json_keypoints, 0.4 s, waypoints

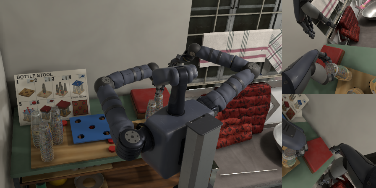R 451 -392 314, 0 0 -100, 100 0 0, 96, tips 15 -12 123, 21 106 124, 4 106 125, -13 107 122, -28 104 102. L 435 -260 243, 0 0 -100, -48 88 0, 34, tips 15 -21 124, 24 -69 125, 6 -70 125, -10 -43 56, -22 -41 51. Base. Camera -759 875 1255, 65 -54 -53, -62 -79 5
{"right": {"points": [451.2, -392.0, 434.5, 393.2, -391.9, 314.5, 509.2, -391.8, 314.4], "thumb": [14.9, -12.0, 123.1], "index": [21.1, 105.6, 124.2], "middle": [3.9, 106.3, 125.3], "ring": [-12.6, 106.7, 121.6], "little": [-28.2, 104.3, 102.2]}, "left": {"points": [436.0, -260.3, 362.6, 422.4, -236.6, 242.7, 448.4, -283.9, 242.6], "thumb": [14.7, -20.6, 124.2], "index": [23.7, -69.3, 125.1], "middle": [5.8, -69.7, 125.0], "ring": [-10.0, -42.9, 55.8], "little": [-21.7, -41.4, 50.8]}, "base": [0.0, 0.0, 0.000]}

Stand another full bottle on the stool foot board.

{"right": {"points": [451.0, -391.6, 434.9, 392.9, -391.6, 314.9, 508.9, -391.6, 314.9]}, "left": {"points": [448.3, -223.5, 398.6, 426.5, -186.4, 278.8, 469.6, -260.0, 278.5], "thumb": [14.7, -6.0, 124.2], "index": [23.7, -87.0, 125.0], "middle": [5.9, -87.4, 125.0], "ring": [-9.9, -41.1, 61.8], "little": [-21.2, -39.9, 55.6]}, "base": [0.0, 0.0, 0.001]}
